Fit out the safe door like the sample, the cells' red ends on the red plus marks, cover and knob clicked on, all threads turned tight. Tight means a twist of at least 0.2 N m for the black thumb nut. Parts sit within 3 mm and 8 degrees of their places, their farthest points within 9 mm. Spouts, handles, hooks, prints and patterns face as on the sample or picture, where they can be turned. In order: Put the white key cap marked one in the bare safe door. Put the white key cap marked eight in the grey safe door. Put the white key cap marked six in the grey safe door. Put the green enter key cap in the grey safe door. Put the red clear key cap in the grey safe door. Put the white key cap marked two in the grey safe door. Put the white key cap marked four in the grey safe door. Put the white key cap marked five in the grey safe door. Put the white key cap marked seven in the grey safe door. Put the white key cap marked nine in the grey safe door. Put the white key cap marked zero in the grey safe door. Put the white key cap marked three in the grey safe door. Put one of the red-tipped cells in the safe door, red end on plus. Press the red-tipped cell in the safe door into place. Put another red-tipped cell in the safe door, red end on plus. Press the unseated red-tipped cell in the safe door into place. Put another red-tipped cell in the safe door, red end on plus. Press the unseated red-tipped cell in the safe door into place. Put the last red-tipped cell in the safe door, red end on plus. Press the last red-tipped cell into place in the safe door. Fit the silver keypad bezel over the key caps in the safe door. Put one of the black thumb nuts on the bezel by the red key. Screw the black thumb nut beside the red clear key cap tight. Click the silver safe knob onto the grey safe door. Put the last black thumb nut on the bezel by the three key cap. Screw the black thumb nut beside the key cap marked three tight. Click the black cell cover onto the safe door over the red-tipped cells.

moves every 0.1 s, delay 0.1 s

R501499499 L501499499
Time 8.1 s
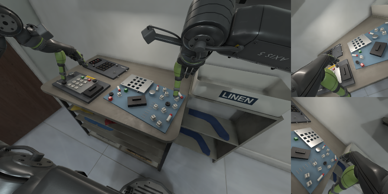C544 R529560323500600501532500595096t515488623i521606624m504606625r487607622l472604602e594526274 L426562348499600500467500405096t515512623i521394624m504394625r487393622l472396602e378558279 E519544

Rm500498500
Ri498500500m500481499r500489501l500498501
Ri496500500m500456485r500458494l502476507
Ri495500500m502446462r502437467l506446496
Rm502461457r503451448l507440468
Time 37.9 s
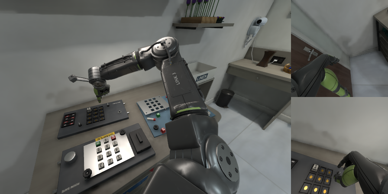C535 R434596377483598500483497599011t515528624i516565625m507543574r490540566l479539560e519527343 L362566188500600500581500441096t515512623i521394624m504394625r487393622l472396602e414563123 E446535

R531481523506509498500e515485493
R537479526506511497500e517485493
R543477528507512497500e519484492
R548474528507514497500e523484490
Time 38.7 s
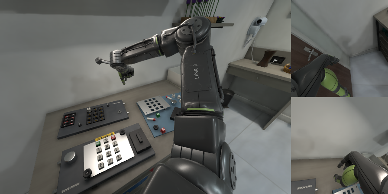C535 R472577400493597522519480596011t515528624i516565625m507543574r490540566l479539560e537514336 L362566188500600500581500441096t515512623i521394624m504394625r487393622l472396602e414563123 E446535

R574478517504520499500e533491484
R576482512503521499500e533494484
R577487507502521500500e534497484
R576492502501521501500e534499484
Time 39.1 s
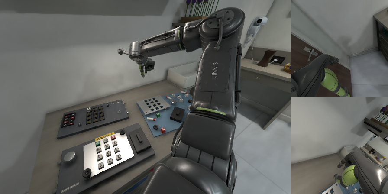C535 R504569406501596527546475585011t515528624i516565625m507543574r490540566l479539560e551510329 L362565188500600500581500441096t515512623i521394624m504394625r487393622l472396602e414562123 E446535

R575498497500521501500e534503484
R572504492499520501500
R567510488498519502500
R561514485496519503500e530512486
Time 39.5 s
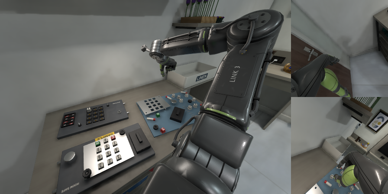C535 R536570404506596526570478568011t515528624i516565625m507543574r490540566l479539560e566512322 L362565188500600500581500441096t515512623i521394624m504394625r487393622l472396602e413563123 E446535

R555518483495517503500e528515488
R548522481495516503500e526516489
R541524480495515502500e523516490
R535525480494513502500e520518492
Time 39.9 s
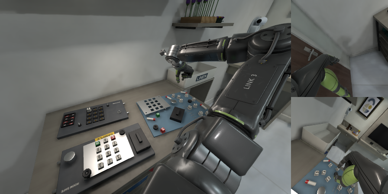C535 R558578396506598518585486550011t515528624i516565625m507543574r490540566l479539560e579518316 L362565188500600500581500441096t515512623i521394624m504394625r487393622l472396602e413562123 E446535

R529525480494511503500e518518493
R523524481494510503500e516517494
R518523482494508502500e513516496
R513521484494507502500e511515496
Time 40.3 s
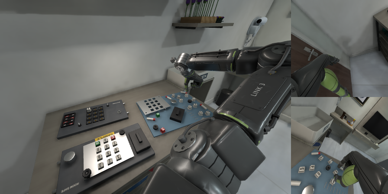C535 R570589387503600509593494537011t515528624i516565625m507543574r490540566l479539560e587525313 L362565188500600500581500441096t515512623i521394624m504394625r487393622l472396602e413562123 E446535

R509518486495506502500e509514497
R507515489496505502500e507512498
R505512491497503501500e505509499
R502509493498502501500e504507499
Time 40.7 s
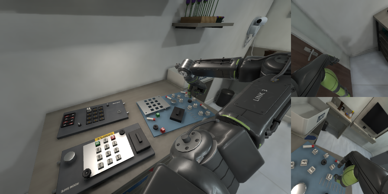C535 R574597381500600502596499530011t515528624i516565625m507543574r490540566l479539560e591531311 L362565188500600500581500441096t515512623i521394624m504394625r487393622l472396602e413562123 E446535

R501505496498502500500
R500502498499501500500
R499500500
hold
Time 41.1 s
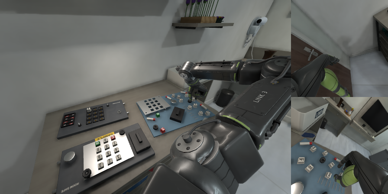C535 R575599379500600500596500528011t515528624i516565625m507543574r490540566l479539560e592533311 L362565188500600500581500441096t515512623i521394624m504394625r487393622l472396602e413562123 E446535

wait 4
R497500500
hold
hold
R499499501
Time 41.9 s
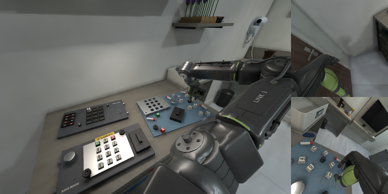C535 R574599379500600500596500528011t515528624i516565625m507543574r490540566l479539560e592533311 L362565188500600500581500441096t515512623i521394624m504394625r487393622l472396602e413562123 E446535

hold
Rt500499500i499501500
hold
R499499500500499500500
R499499500500494500500
R499499500500488500500
R499500500500477500500
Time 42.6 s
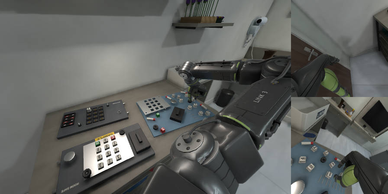C535 R574599380500600500595500531013t515527624i515566625m507543574r490540566l479539560e592533310 L362565188500600500581500441096t515512623i521394624m504394625r487393622l472396602e413562123 E446535

R499500500500467500500
R499499500499459500500
R499499500499454500500
R499499500500451500500
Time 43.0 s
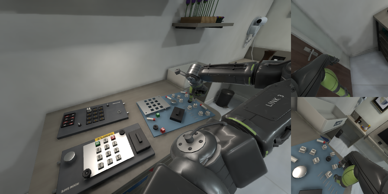C535 R574599380500600500572500570013t515527624i515566625m507543574r490540566l479539560e597530300 L362565188500600500581500441096t515512623i521394624m504394625r487393622l472396602e413562123 E446535

R499500500500452501500
R499499501500457501500
R499499502501462500500
R499500501501465500500e508518491
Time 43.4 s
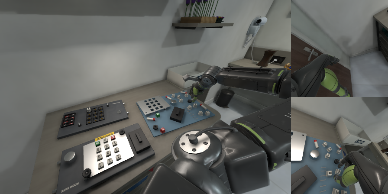C535 R573599380500600499511501599013t515527624i515566625m507543574r490540566l479539560e601533288 L362565188500600500581500441096t515512623i521394624m504394625r487393622l472396602e413562123 E446535

R499500501500464500500
R499500501500463500500
R499500501500460500500
R499500500499455499500
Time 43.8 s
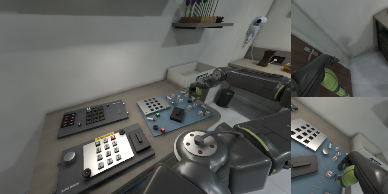C535 R573599380499600500459500591013t515527624i515566625m507543574r490540566l479539560e605544287 L362565188500600500581500441096t515512623i521394624m504394625r487393622l472396602e413562123 E446535

R498500500499451499500
R498500501500449500500
R498500501500450500500
R498500500500452500500
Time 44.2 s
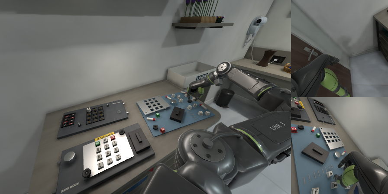C535 R573599380500600500410500544013t515527624i515566625m507543574r490540566l479539560e603557299 L362565188500600500581500441096t515512623i521394624m504394625r487393622l472396602e413562123 E446535

R498502500500456500500
R499509500500464500500
R499516500499475499500
R500520499499486499500
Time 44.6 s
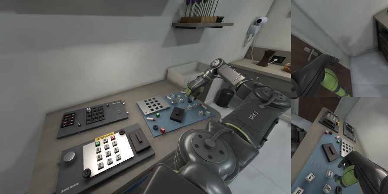C535 R573601380498600500402499482013t515527624i515566625m507543574r490540566l479539560e595559315 L362565188500600500581500441096t515512623i521394624m504394625r487393622l472396602e413562122 E446535

R500520499500494499500
R499514500
R499507500
R499502500500500500500
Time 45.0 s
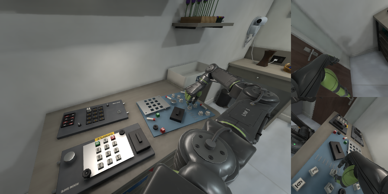C535 R573609380499600500405499469013t515527624i515566625m507543574r490540566l479539560e593560318 L362565188500600500581500441096t515512623i521394624m504394625r487393622l472396602e413562123 E446535

hold
hold
R499503500
R500507500
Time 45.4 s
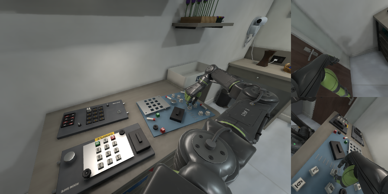C535 R573610380499600500405499469013t515527624i515566625m507543574r490540566l479539560e593560318 L362565188500600500581500441096t515512623i521394624m504394625r487393622l472396602e413562123 E446535

R500509500500501500500
R499509500
R499506500
hold
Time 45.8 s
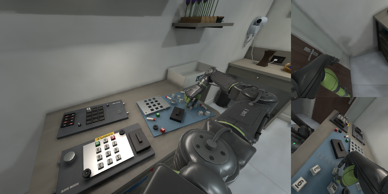C535 R573614380499600500405499470013t515527624i515566625m507543574r490540566l479539560e593561318 L362565188500600500581500441096t515512623i521394624m504394625r487393622l472396602e413562123 E446535

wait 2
Rt500505500i501495500
hold
Ri500494500
Rt500504500i500495500
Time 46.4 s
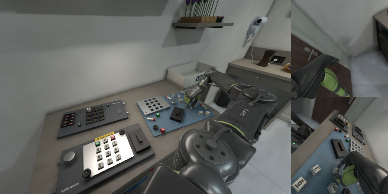C535 R573615380499600500405499470008t515531624i516563626m507543574r490540566l479539560e593561318 L362565188500600500581500441096t515512623i521394624m504394625r487393622l472396602e413562123 E446535

Rt500502499i500497499
Rt501507498i501493497m500500498r500500498l500501498
Rt501511497i502489496m500500497r500500497l501500497
Rt501511497m500500497r500500497l501501497
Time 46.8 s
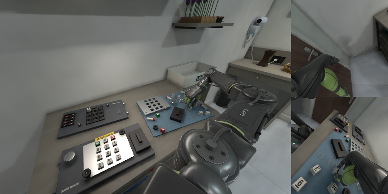C535 R573614380499600500405499470006t515531624i515561625m507543574r490540566l479539559e593561318 L362565188500600500581500441096t515512623i521394624m504394625r487393622l472396602e413562123 E446535

R499497500t501511497m500500497r500500497l501501497
R499494500t501511497m500500497r500500497
R497488500m500500497r500500497l500500498
R495480499500501499500m500500497r500500497l500500498
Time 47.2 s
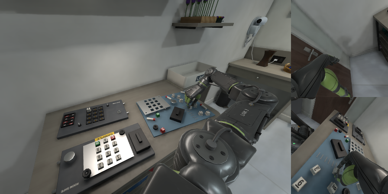C535 R573613380499600500405499470005t515532624i516560625m507544570r490540561l479540555e593561318 L362565188500600500581500441096t515512623i521394624m504394625r487393622l472396602e413562123 E446535

R487474497500503499500
R476473494500507500500m500500497r500501497l500501498
R461479492500511500500
R448487489500515500500m500500497l500501498
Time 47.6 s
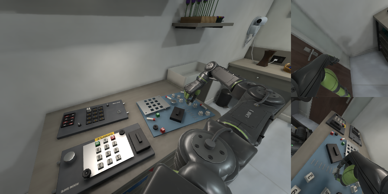C535 R568604378500600500403500475005t515532624i516560625m507544566r491540558l479540553e595559315 L362565188500600500581500441096t515512623i521394624m504394625r487393622l472396602e413562122 E446535

R438494487500518500500m500501498r499501499
R433498486500519501500
R431500487500520501500
R431500488500520501500m500500499r500502499
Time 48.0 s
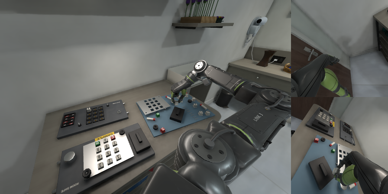C535 R543601373500600500400500499005t515532624i516560625m507545563r490541556l478541551e598558310 L362565188500600499581500441096t515512623i521394624m504394625r487393622l472396602e413562123 E446535

R431500489500520501500
R431500489500520500500
R430500489500520500500
R430500490500520501500
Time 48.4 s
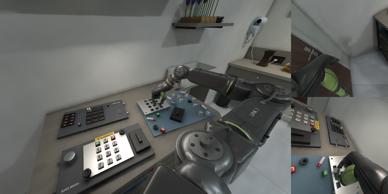C535 R515601368501600499404501528005t515532624i516560625m507545563r490543556l478541551e595554315 L362565188500600499581500441096t515512623i521394624m504394625r487393622l472396602e413562123 E446535

R430500491500520501500
R430500492500520501500
R430500493501520501500
R430500493501520500500
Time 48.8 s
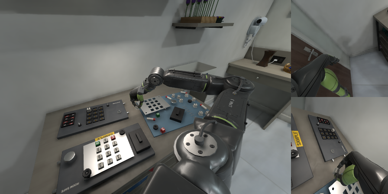C535 R485601364500600499416501554005t515532624i516560625m507545563r490543556l478541551e580557333 L362565188500600500581500441096t515512623i521394624m504394625r487393622l472396602e413562123 E446535

R430500494500521500500e422520538
R430500495500521501500
R432499495501520500500
R435501494501519500500
